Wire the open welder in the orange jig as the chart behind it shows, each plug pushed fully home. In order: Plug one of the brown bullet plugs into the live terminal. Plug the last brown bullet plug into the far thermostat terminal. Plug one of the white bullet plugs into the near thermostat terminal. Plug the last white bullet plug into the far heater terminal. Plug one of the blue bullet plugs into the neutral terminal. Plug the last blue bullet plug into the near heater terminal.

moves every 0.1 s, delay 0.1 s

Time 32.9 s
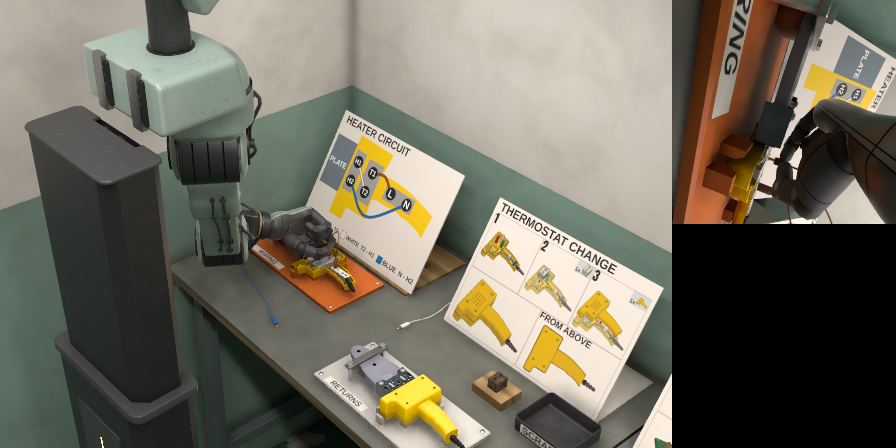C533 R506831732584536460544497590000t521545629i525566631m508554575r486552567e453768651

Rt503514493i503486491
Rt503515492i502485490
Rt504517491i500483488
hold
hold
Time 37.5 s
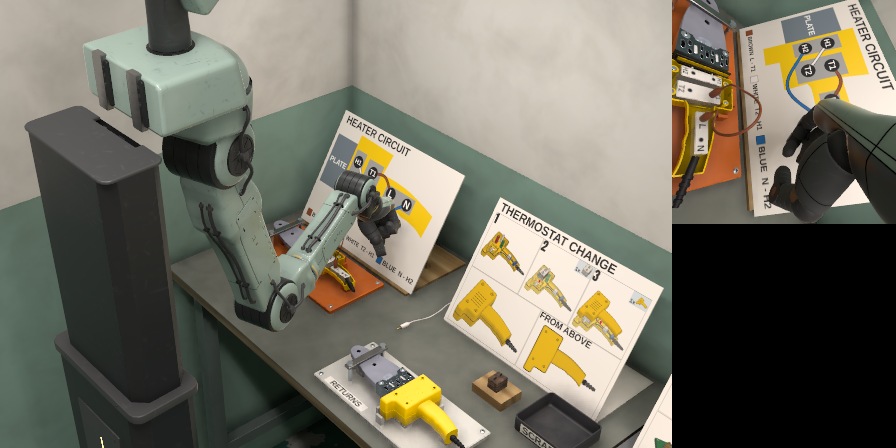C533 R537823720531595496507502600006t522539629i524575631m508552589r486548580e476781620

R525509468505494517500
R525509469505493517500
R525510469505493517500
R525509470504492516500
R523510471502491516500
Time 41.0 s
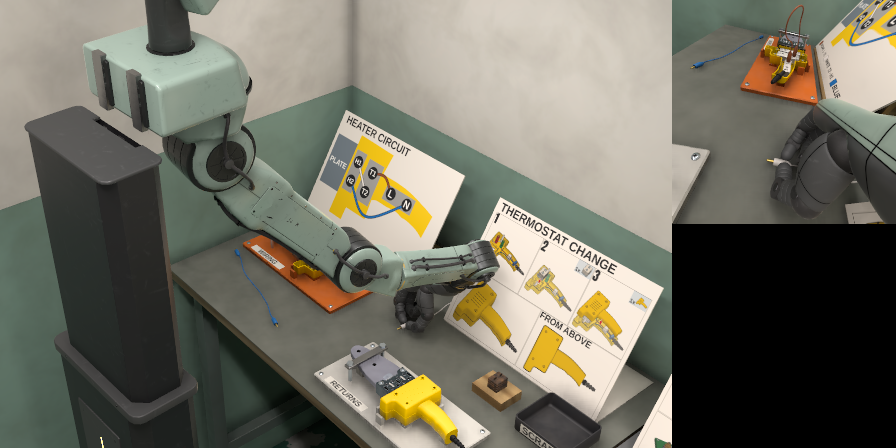C533 R546848683470592476456508589000t522544629i524567631m508552589r486548580e514763628

Rt501503497i501497497m500500497r500500497
Rt501504498i501495498m500500496r500500496
Rm500500496
Rt500505498m500500496r500500497
R499499500i501495498m500500496r500500497
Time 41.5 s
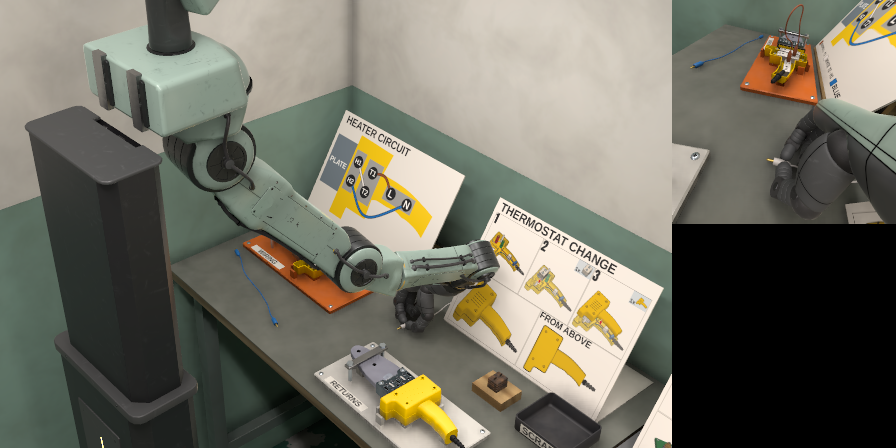C533 R546848683470592476456509589000t523544629i525567631m508553586r486548576e514763628

R496490499500501500500t500506497i501494497m500500496r500500497
R492481498t500504498i500496497m500500496r500501497
R484480497500502500500m500500496r500501497
R474485496500503500500t500505498i501495497r500501497
R469489495500502500500t500506497i501494497m500501497r500501497
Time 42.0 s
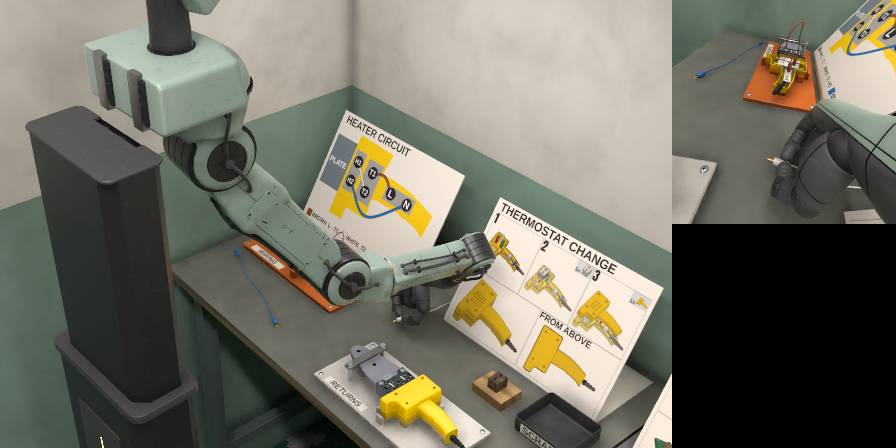C533 R543842682470593477458509590000t522544629i525567631m508553579r486549572e507769624

R466488494500502500500i501493497
R462487494500503500500t501507497i502492496r500501498
R457486493500504500500t501508496r500502498
R453486492500504499500i502492495
R450486492500505498500
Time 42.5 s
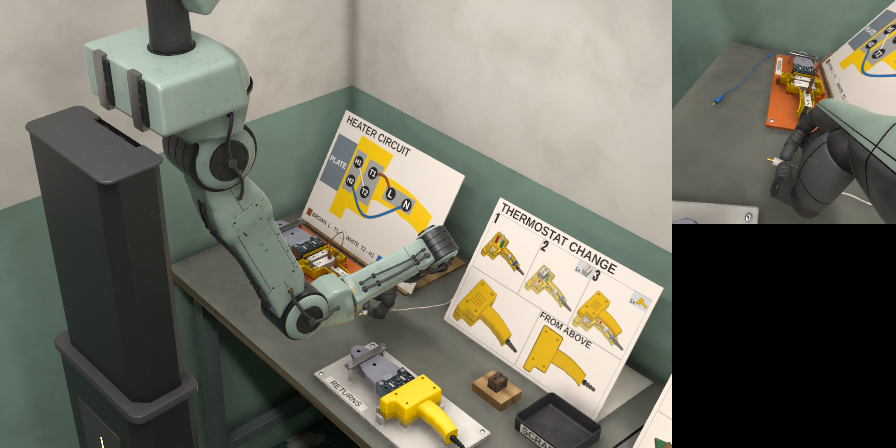C533 R523835679470593479463509593000t523544629i525566631m508554576r486551568e487781613

R447487492498505497500
R446489492496505495500
R446492492495506492500
R448494493494506491500
R453495494495505491500
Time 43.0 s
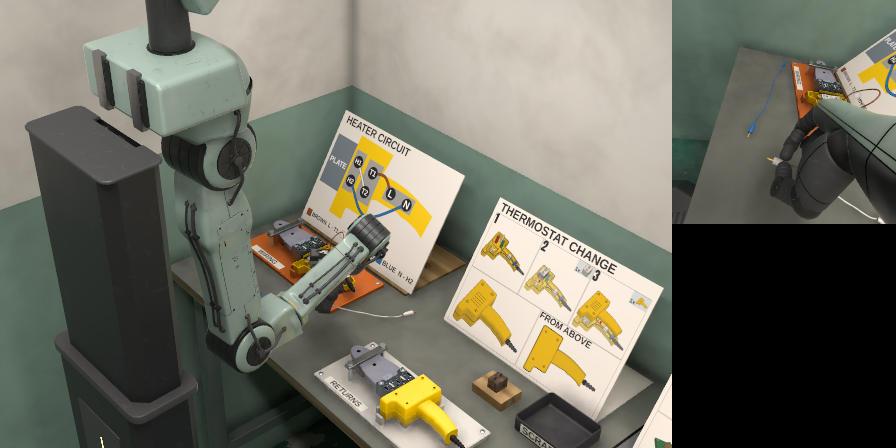C533 R495829674479595477474517595000t523544629i525566631m508554576r486552567e463786597

R459495496496505492500
R462495498496505493500
R464496502497505493500
R466496506498504493500
R468496508499504493500
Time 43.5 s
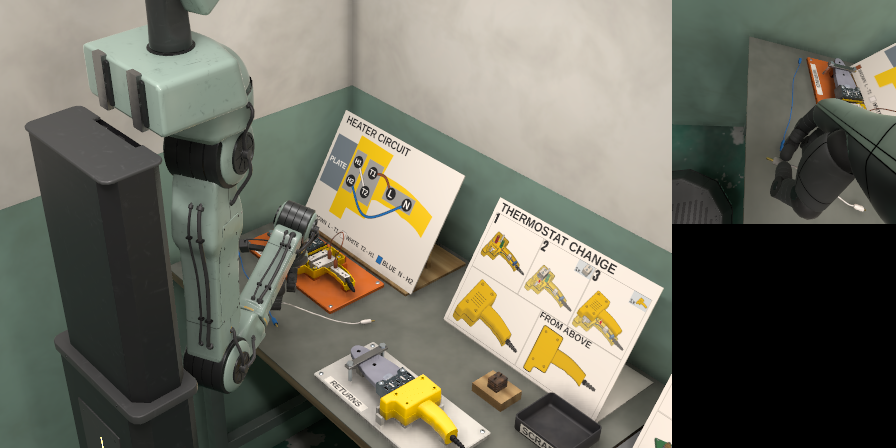C533 R474826672491595471487528595000t523544629i525566631m508554576r486552567e456786584

R469496511500504493500
R469496515501504492500
R470496518501505492500
R470496519501505492500
R468496522501505491500
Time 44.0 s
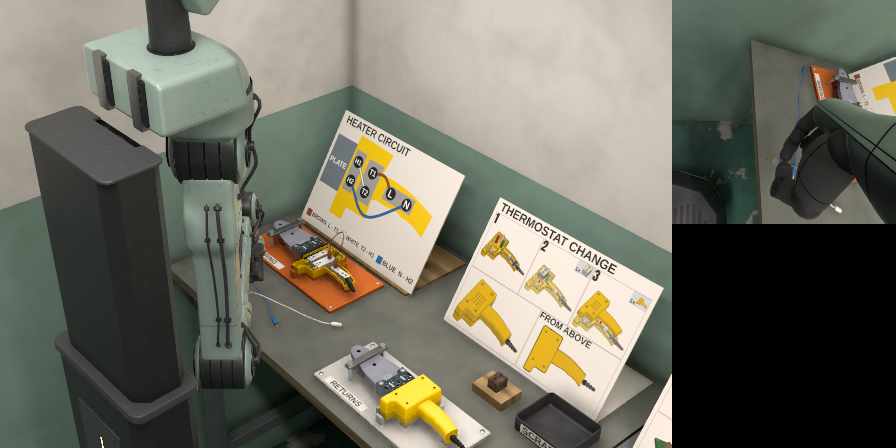C533 R457824678504595470499530595000t523544629i525566631m508554576r486552567e460786586

R467496524502505490500
R479496527503506487500
R498497531504506485500
R519500531505505485500
R536502528506504485500
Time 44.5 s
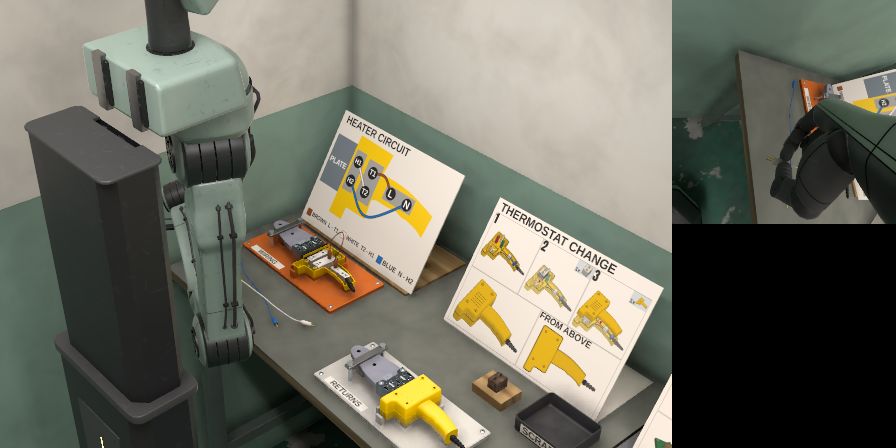C533 R445822694524593473518523596000t523544629i525566631m508554576r486552567e456786602

R545503526506504485500
R547504525505504484500
R547505526505504484500
R547505526505504484500
R548505526504505483500
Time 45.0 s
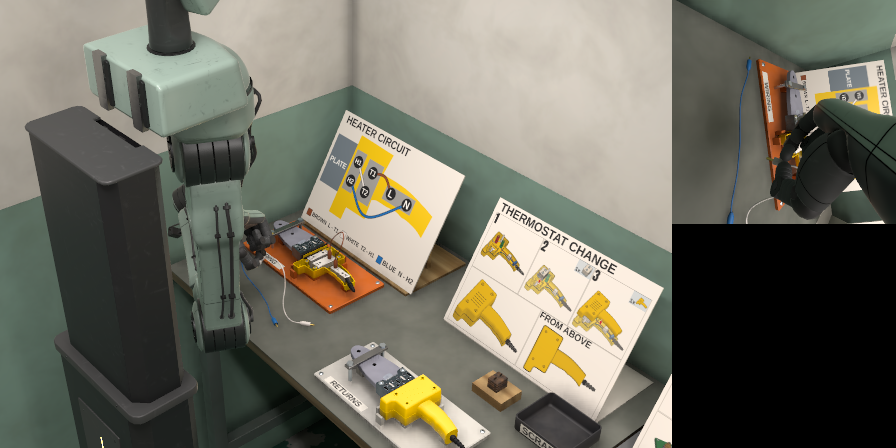C533 R466823708546586477530509595000t523544629i525566631m508554576r486552567e455785610

R548505526504506483500
R547506527504506483500
R546506526503506484500
R536510520503505486500
R523514513502503489500
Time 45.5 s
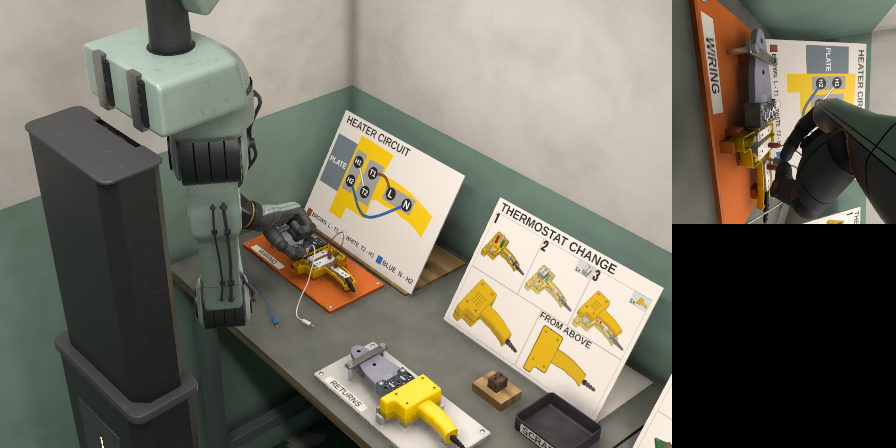C533 R495825724569568475542491590000t523544629i525566631m508554576r486552567e456782624

R512511505501501493500
R505505501501500498500
Rt501507497m500500499
Rt500505498i500494496
Rt500503499i500495497
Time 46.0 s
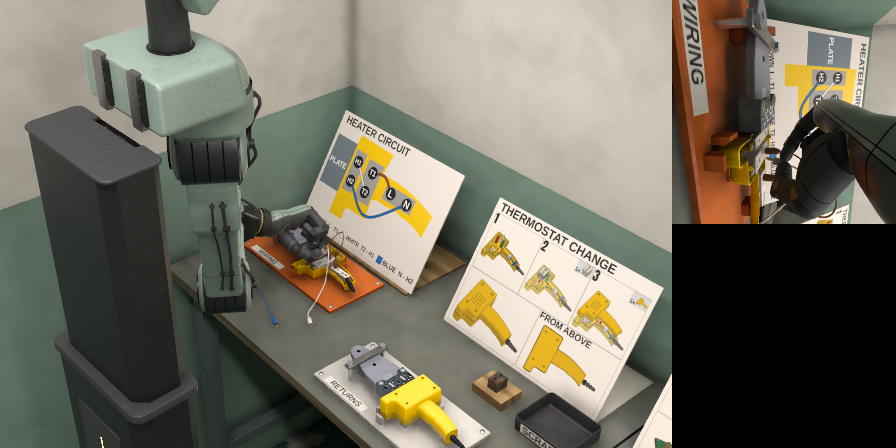C533 R501829728575561474543484589000t523544629i525566631m508554576r486552567e456780630

Rm500500501r500499501
hold
Rm500500502r500499502
hold
hold
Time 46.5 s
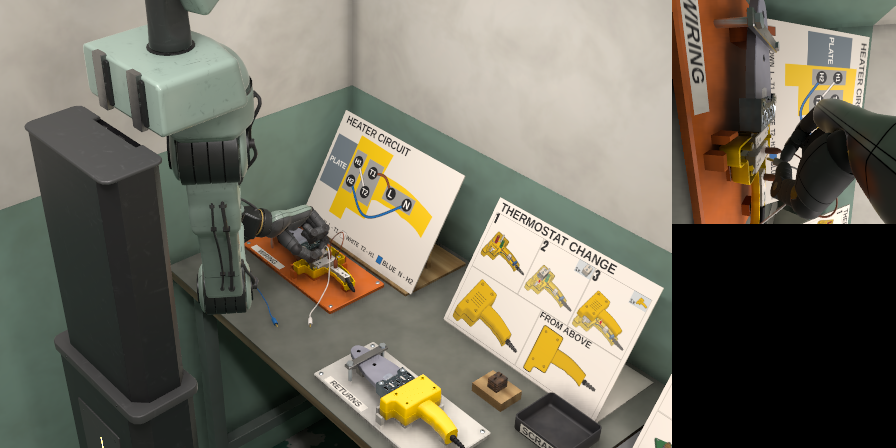C533 R501829727575561474543485589000t522544629i525566631m508554577r486551568e456780629

R500502501496501495500t501504498
R499503501492502490500t501507497i501493496
R497503502490502488500t501509496i502491495m500500499r500500499
R497503503490502489500t501511495i502489493
R498503502490502489500t502512494i503488492
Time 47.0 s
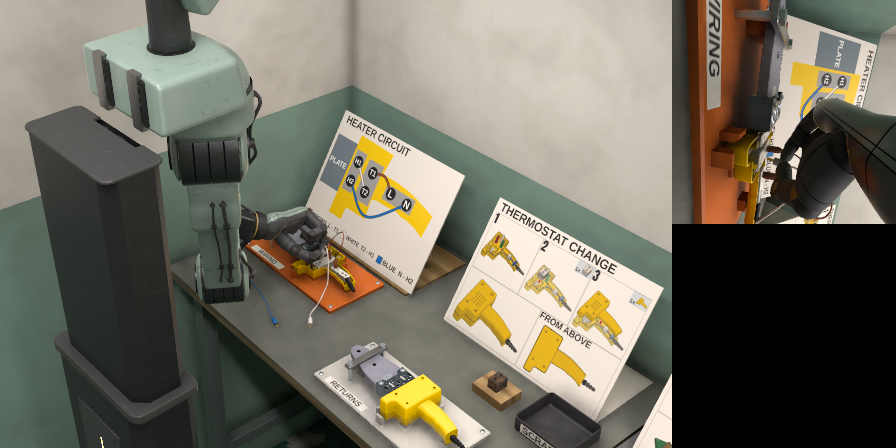C533 R501829728580551468544487589000t523544629i525566631m508554577r486551569e454777636

R499503501491501490500t502514493i503486491r500501499
R499503501494501494500t502515492i503484490m500500499
R499503501t502517491i500483489
R499502500
R498501499t503515492i504485490
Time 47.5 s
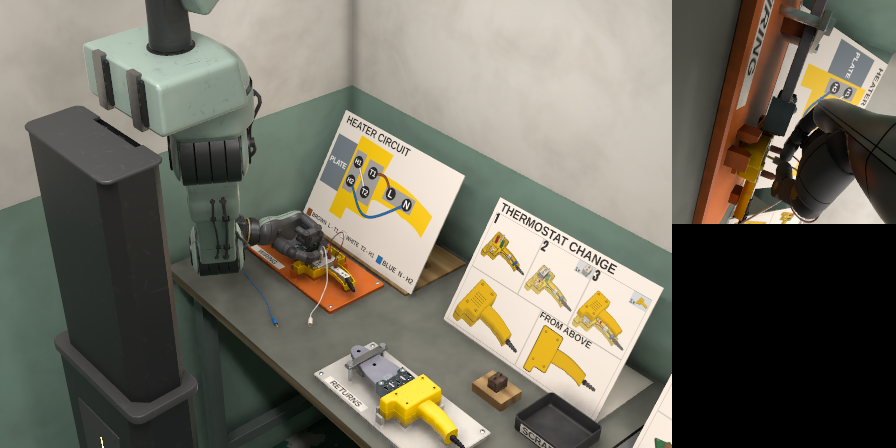C533 R500830728586532460544493589000t522545629i525566631m508554576r486552568e451770648

R498502499t503516491i504484489
R498502499i504483488
R499503499
R501503499
R501504499
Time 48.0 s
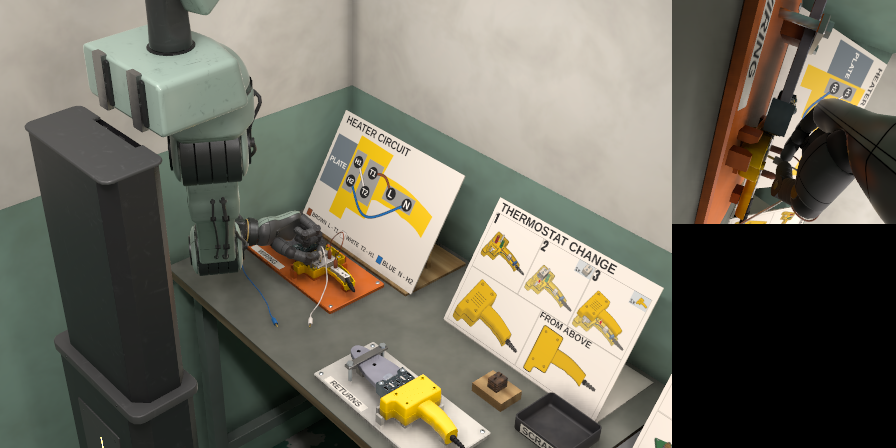C533 R500830728586532460544493589000t522545629i525566631m508554576r486552568e450770648

R501505499
hold
R501505499
hold
hold
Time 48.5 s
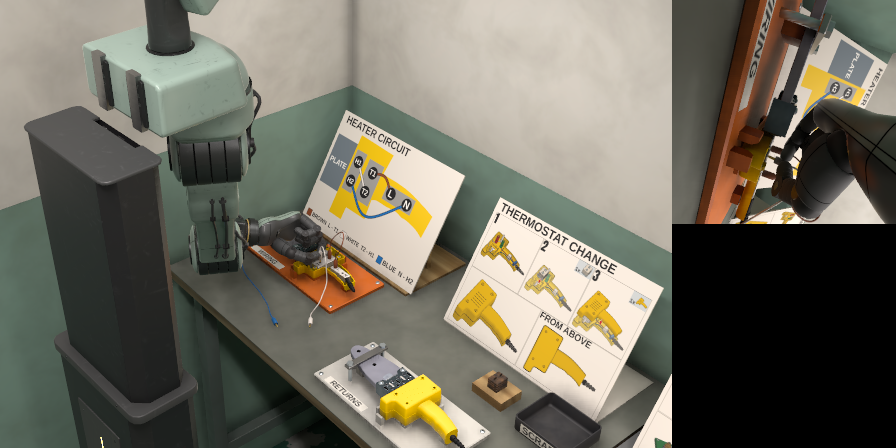C533 R500831728586533460544493589000t522545629i525566631m508554576r486552568e451770648

hold
hold
hold
hold
hold
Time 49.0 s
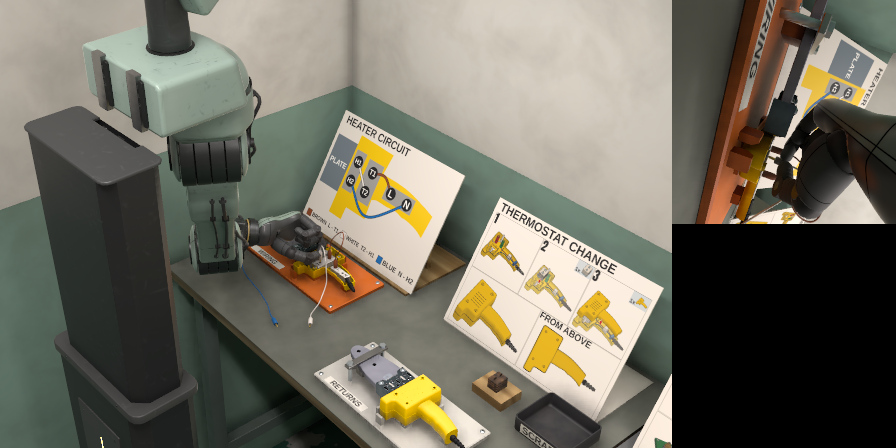C533 R500831728586533460544493589000t521545629i525566631m508554576r486552568e451770648

R501499499500500501500
R501494498501499502500
R501493498502499503500
R501496499504499504500t503514492i503485490
R501498499504500504500t503514493i503486491
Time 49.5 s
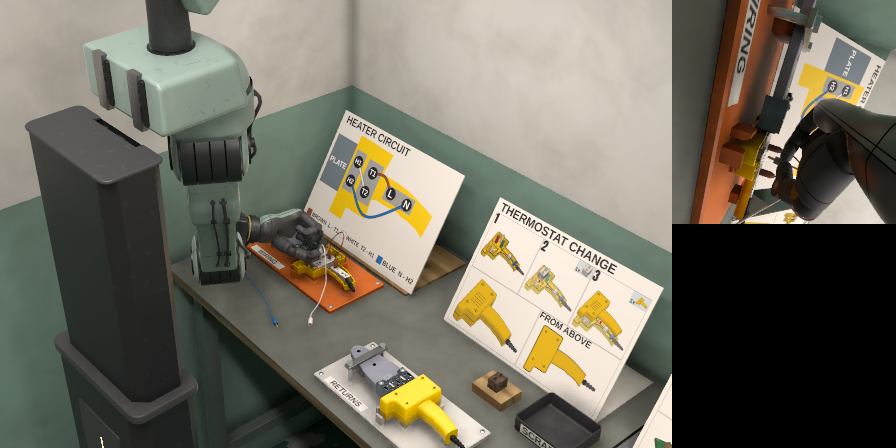C533 R500829728585537462544492590000t522545629i525566631m508554576r486552568e452773643

R501499499504500504500t502509495i502489493m500501499r500500499
R502499499504499504500t502507497i501492495
R502499499504499504500
R501499499504499504500
R501499499504499504500
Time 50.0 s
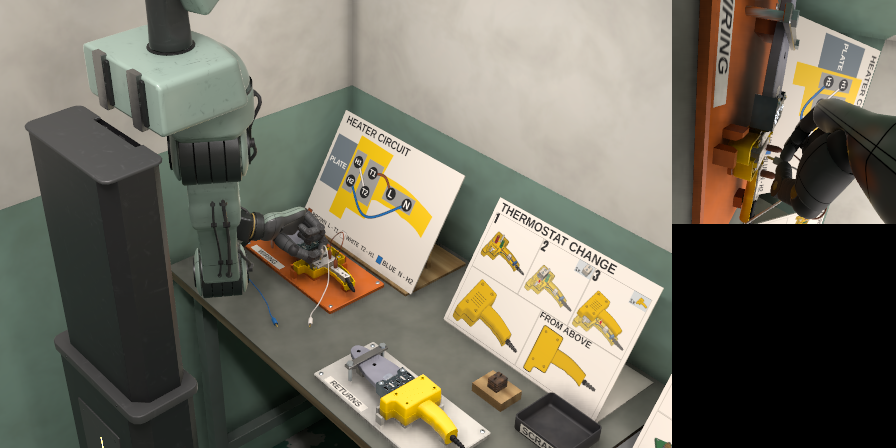C533 R501829728582547466544489589000t523545629i525566631m508555575r486552567e453776638

R501499499504499504500
R501500500504500505500
R501499500504500505500
R501499499504499504500
R501500498504499504500
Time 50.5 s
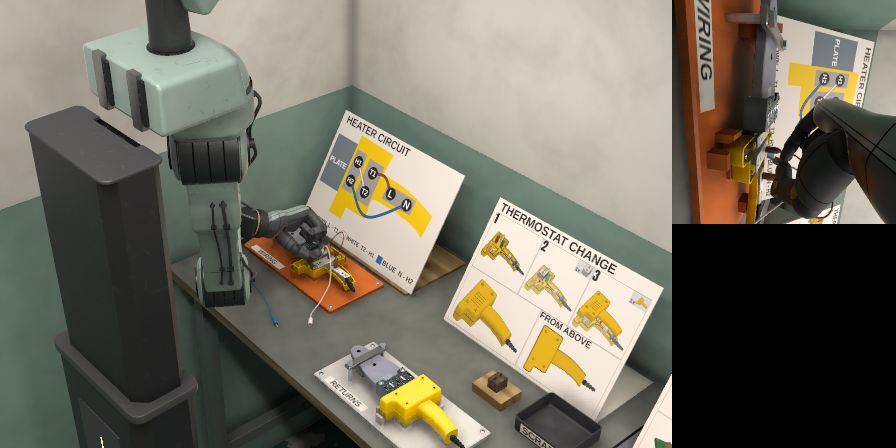C533 R501829728577556471544486589000t523545629i525566631m508555575r486552567e455778633

R501499499504499504500
hold
hold
hold
R501502501496501496500
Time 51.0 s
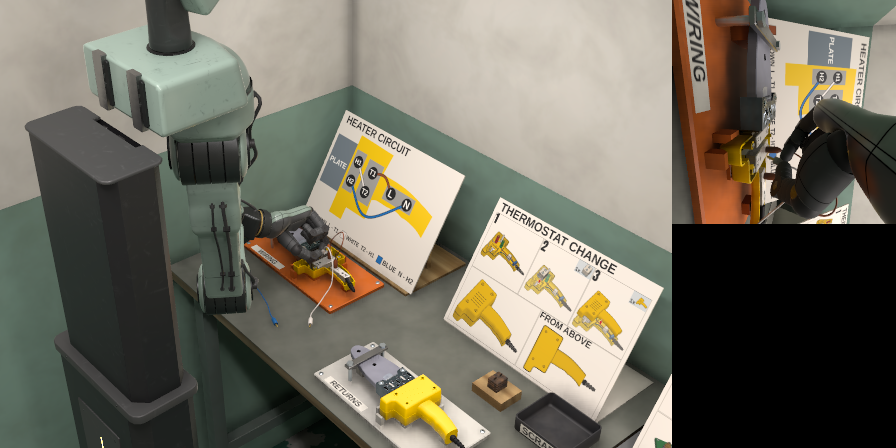C533 R501829727575561474543484589000t523545629i525566631m508555575r486552567e456780629

R501503501492502491500
R500503502490502489500t501508496i501491494m500500501r500500501
R500503503490502489500
R501504502490502489500t501510495i502490494
R501504501491501490500t502512494i503488493
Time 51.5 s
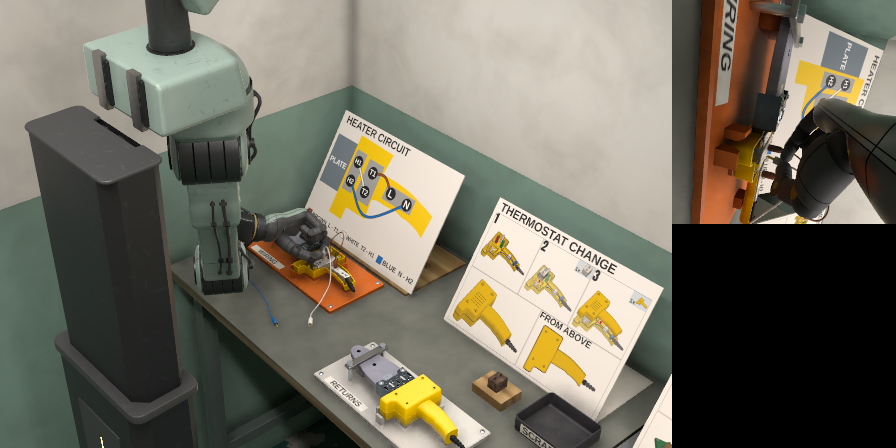C533 R502830728582544465544490589000t523545629i525566631m508555575r486552567e453775639

R500503501495500494500t502514493i503487491
R500502500498500498500t502515492i502485490
R499502499t503517490i499483488
R499501500t504515492i502485490
R498501500t503511495i502489493m500500499r500500499
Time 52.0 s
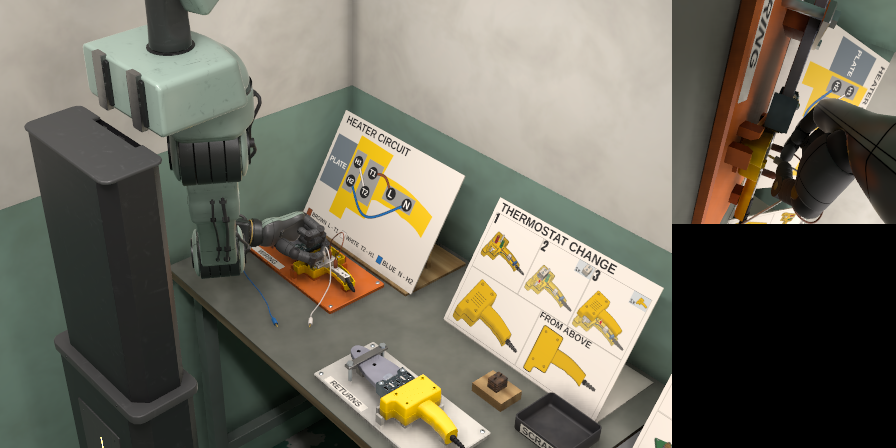C533 R502831728586532460544493590000t522545629i525566631m508555576r486552568e452771646

R497502500
Rt503512493i503487491
R498502500t503514492i503486490
R498502499t503516491i503484489m500500501
R498502499i504483489r500500501
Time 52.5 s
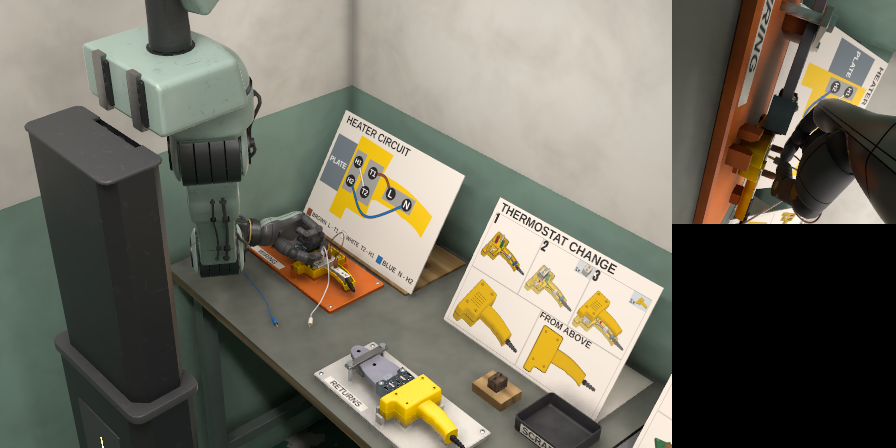C533 R501831728586532460544493590000t522545629i525566631m508555575r486552567e451771647

R498503500i503483488
R497503500
R498504500
R500505499
R500505499
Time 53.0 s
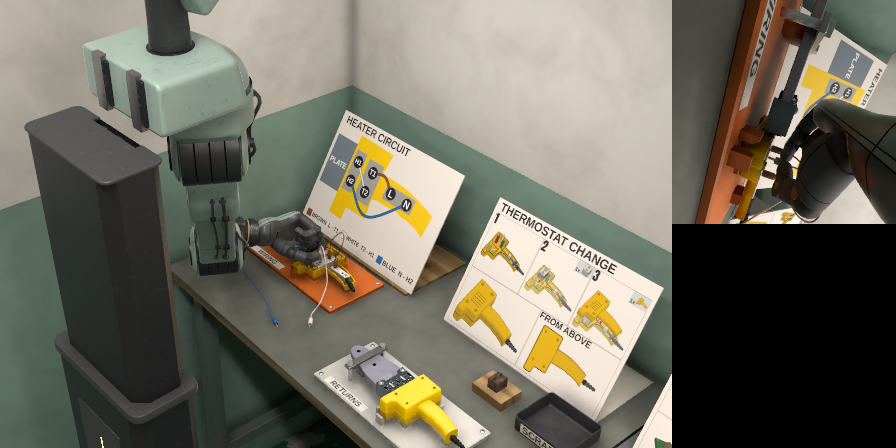C533 R500831728586532460544493590000t522545629i525566631m508555576r486552568e451770648

hold
hold
hold
hold
hold
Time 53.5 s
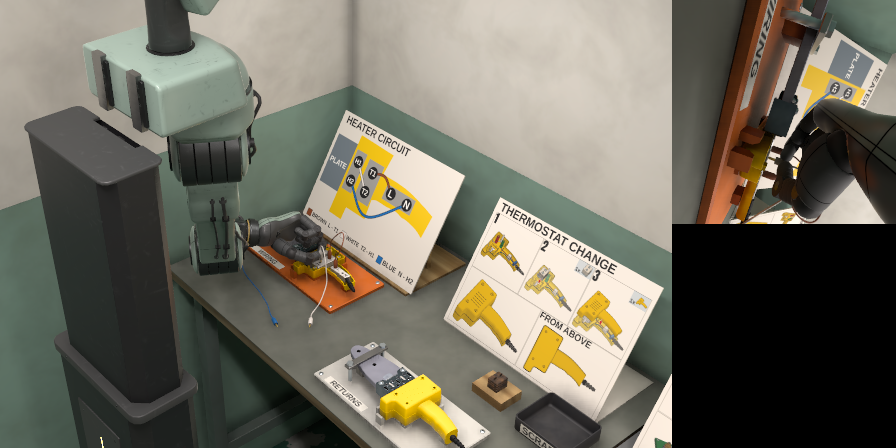C533 R500831728586532460544493590000t521545629i525566631m508555576r486552568e451770648

R500499499500500501500
R500494499501500502500
R501493499502500503500t504514492i503485489
R502495498503499504500t504510495i503489493m500500499r500500499
R502498498504499504500t503507496i502491494
